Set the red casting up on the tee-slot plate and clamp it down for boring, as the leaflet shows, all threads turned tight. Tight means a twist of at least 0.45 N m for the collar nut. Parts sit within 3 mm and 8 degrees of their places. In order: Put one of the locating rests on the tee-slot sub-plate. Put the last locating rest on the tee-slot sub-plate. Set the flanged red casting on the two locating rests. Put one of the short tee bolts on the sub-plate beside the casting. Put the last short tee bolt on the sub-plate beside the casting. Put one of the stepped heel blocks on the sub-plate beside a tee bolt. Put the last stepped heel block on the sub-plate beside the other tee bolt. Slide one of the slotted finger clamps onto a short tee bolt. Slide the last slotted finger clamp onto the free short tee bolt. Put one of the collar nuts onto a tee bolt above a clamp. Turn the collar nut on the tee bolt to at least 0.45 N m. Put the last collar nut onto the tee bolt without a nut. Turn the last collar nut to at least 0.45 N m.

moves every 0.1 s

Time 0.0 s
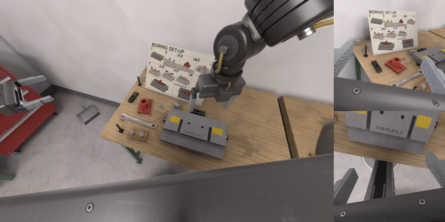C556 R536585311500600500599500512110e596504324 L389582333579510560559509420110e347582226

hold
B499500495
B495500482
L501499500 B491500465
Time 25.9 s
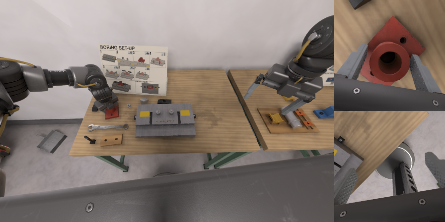C556 R585584315500600501584501445110e637500283 L413653358476594524570500571061e389555312

L500500500500500500460
L500500500500500500490
L500500500500500500490
L500500500500500500490
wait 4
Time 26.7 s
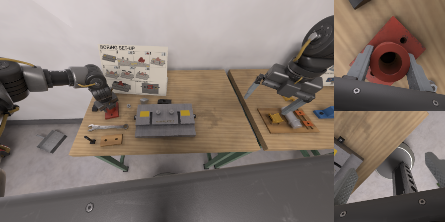C556 R586584315500600501584500445110e638500283 L413653358476594524570500571051e389555312

L503490499500503500500
L508481499499506500500
L517474499498511500500
L526470496496516499500
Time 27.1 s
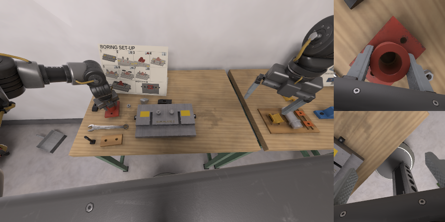C556 R586584314500600500584500445110e638500282 L418648357479595523578502563051e390552311

R502500498500500500500e500500501 L532473494496519499500e509481505
R502500498e500498502 L532476495497519499500e510483505
L531481496497519499500e510485505
L531481496497519499500e511485505
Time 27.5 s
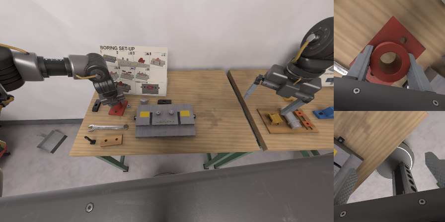C556 R586585314500600500584500445110e637500283 L431641356487596523592503539051e392546314

L532483495497519499500e511489505
L533482495498520498500e512490505
L534483495498520498500e510490504
L533485494499519498500e511490504
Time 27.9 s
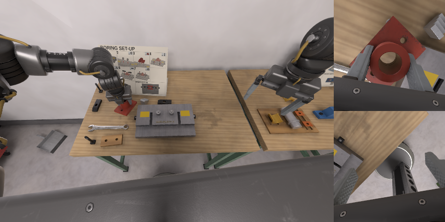C556 R586585314500600500584500445110e637500283 L444636354495598522599502512051e397543316

L533485494499519498500e514490505
L532486494499519499500e515490505
L532486495500519498500e513491504
L533487494500519498500e513493504
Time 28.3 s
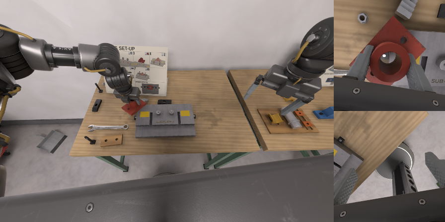C556 R586585314500600500584500445110e637500283 L457631352504598521599500484051e403539318

L534487494501520498500e514493504
L534489494501520498500e517495505
L534490494501519498500e518496505
L534491494502519498500e516496504
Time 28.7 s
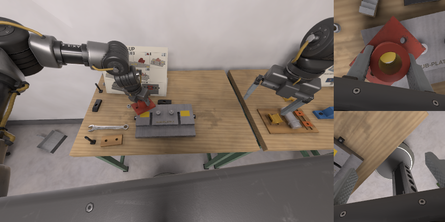C556 R586585314500600500584500445110e637500283 L471629351511597520590498457051e409538320

L534492494502519498500e517497504
L534493494503519498500e517497504
L534495494503519498500e517498504
L534498494503519497500e518502504
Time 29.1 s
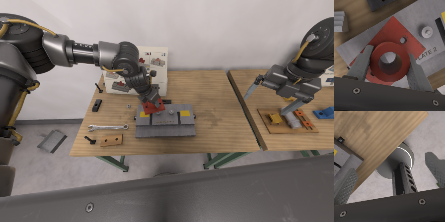C556 R586585315500600500584500445110e637500283 L486628349520596519575498433051e416538322

L533501495503519497500e518505504
L531503495504518498500e518507504
L525504495504516498500e515507503
L519503495503512498500e511506502
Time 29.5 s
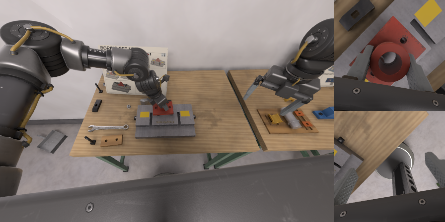C556 R586586314500600500584500445110e637500283 L498631347527595518556500417051e423541323

L509501497e506503501
L503497498501502499500e502499500
L498496499e498497499
Le498497499
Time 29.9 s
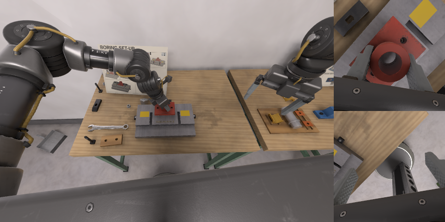C556 R586584314500600500584500445110e637500283 L499631347528594518553500415051e424541323

hold
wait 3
L499496498
hold
hold
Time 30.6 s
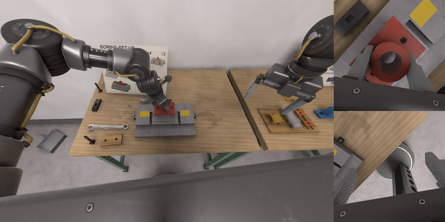C556 R586584314500600500584500445110e637500283 L499631347528594518553500415051e424541323

hold
L500499498
L501502498
L500504498
L500504499
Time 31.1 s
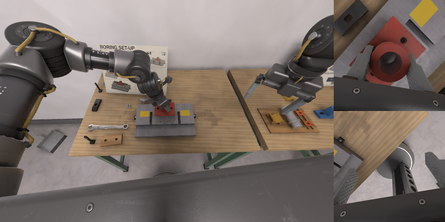C556 R586584314500600500584500445110e637500283 L499633347528594518553500415051e424542323

L500504498
L500503498
L499502499
L499502499
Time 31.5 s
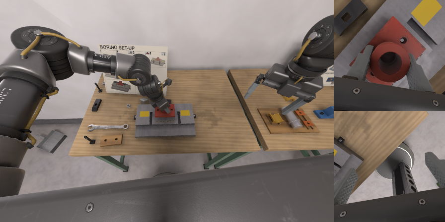C556 R586584314500600500584500445110e637500283 L499636346528594518553500415051e425545324

L500500499
hold
hold
L500500499500500500510
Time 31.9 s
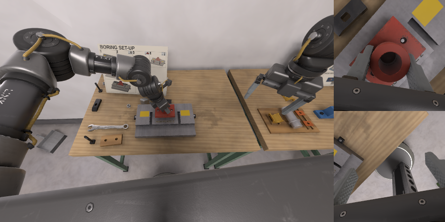C556 R586584314500600500584500445110e637500283 L500637347528594518553500415051e425545324

hold
hold
L499501499500500500500
hold
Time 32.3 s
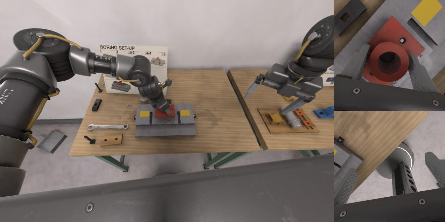C556 R586584315500600500584500445110e637500283 L500637347529594518553500415061e425546324

hold
hold
hold
L500485499
L498471499
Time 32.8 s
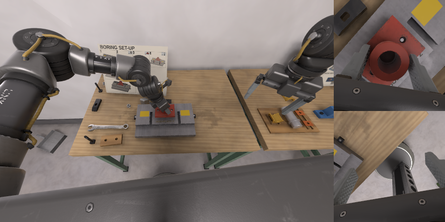C556 R586584315500600500584500445110e637500283 L500635346529594518553500415061e424544324

L488468496500499500500
L476475489500498500475
L462483484500497499500
L451490481500497499500
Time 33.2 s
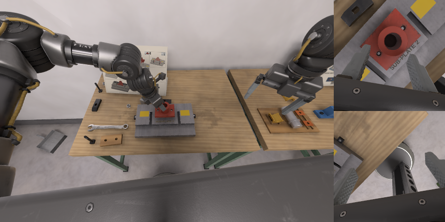C556 R585584315500600500584500445110e637500283 L491624343529594519556500417053e414536321

L446496478500496500500e449492483
L446499478500496500500e450494480
L447500478500496500500e448496476
L447501478500496500500
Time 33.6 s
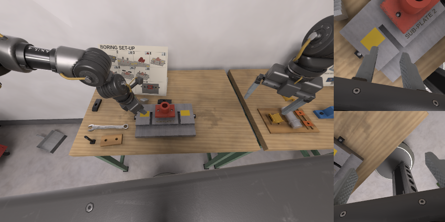C556 R586584315500600500584500445110e637500283 L469623334528594522560500420036e393534313

L447502478500496500500
L447503478500497500500
L446505478500497500500
L447506478500496500500
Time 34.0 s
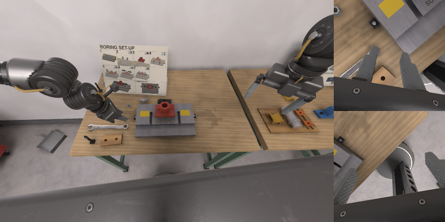C556 R586584315500600500584500445110e637500283 L447624325527593524564501423036e372537298

L447507478500496500500e454508450
L448508478500496500500e458510446
L448509479500496500500e461513442
L448510478500496499500e466513438
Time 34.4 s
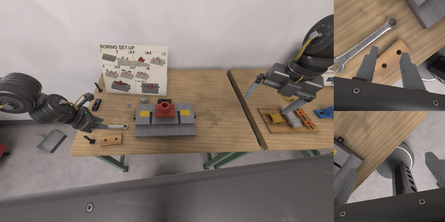C556 R586584315500600500584500445110e637500283 L425627316526593525569500427036e354541276

L448511479500496499500
L450513479500496500500
L458513483500497500500
L469511487500498500500
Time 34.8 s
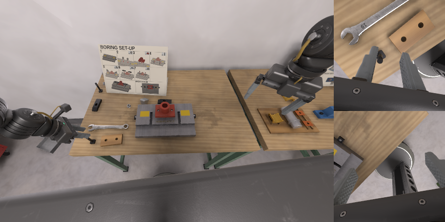C556 R586584315500600500584500445110e638500284 L405633308526593527572500431036e344547251

L483507493
hold
hold
hold
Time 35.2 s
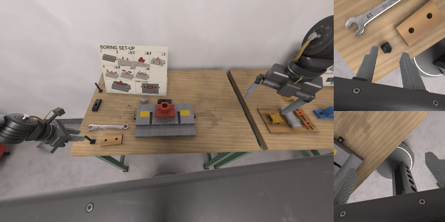C556 R586584315500600500584500445110e637500283 L401635306526593527573500431036e343549245

hold
hold
L501509502500499500500
L503519505
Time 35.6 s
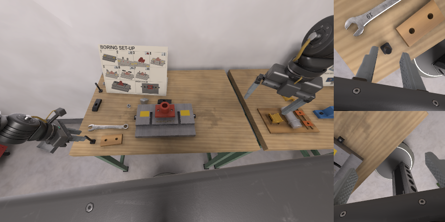C556 R586584315500600500584500445110e637500284 L401637306525593527573500432036e343549246

L503522505
L502520504
L502518502
L502515501
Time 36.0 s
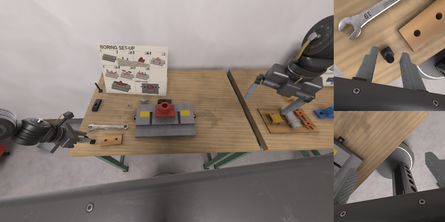C556 R586584315500600500584500445110e637500283 L402645307525593527573500432036e344552251

L501509501
L500503501
hold
L500500500500500500464
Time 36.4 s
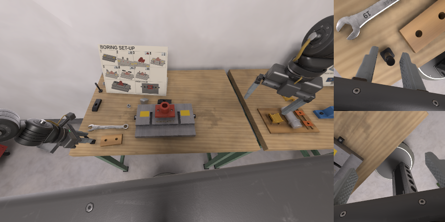C556 R586584315500600500584500445110e637500283 L402647308525593527573500432036e344553252

hold
hold
hold
hold
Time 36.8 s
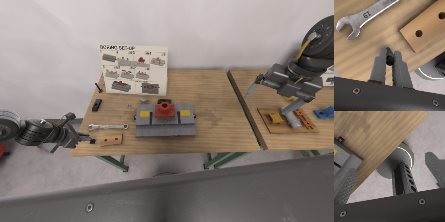C556 R586584315500600500584500445110e637500283 L402647308525593527573500432011e344553252

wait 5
L501500500
hold
hold
L500500500
hold
hold
L505489504
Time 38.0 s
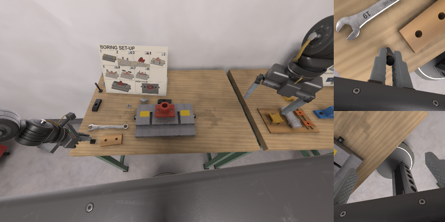C556 R586584315500600500584500445110e637500283 L402647308525593527573500432011e344553252

L513479507e502489512
Re500499500 L527474513e507486527
L539475515e515485542
L547477516500500500500e520487552
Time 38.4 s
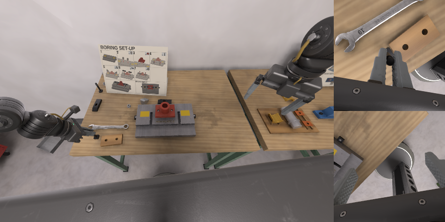C556 R586584315500600500584500445110e638500284 L412638313526593527573500432011e347549262

L550481514e526484555
L552486511
L552489509
L553492507
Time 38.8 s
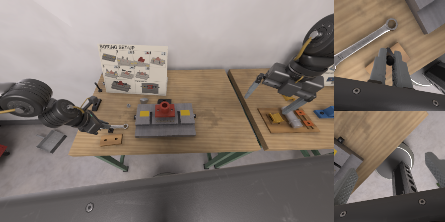C556 R586584315500600500584500445110e637499283 L433631317525593527573500432011e360542286

L554494506
L555496505e556490552
L556498504e561491548
L555499503e562492541
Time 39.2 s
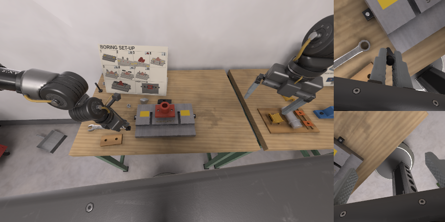C556 R586584315500600500584500445110e637500283 L455630320525593527573500432011e382539307

L555501502e564494535
L553501502
L554502502
L554504501
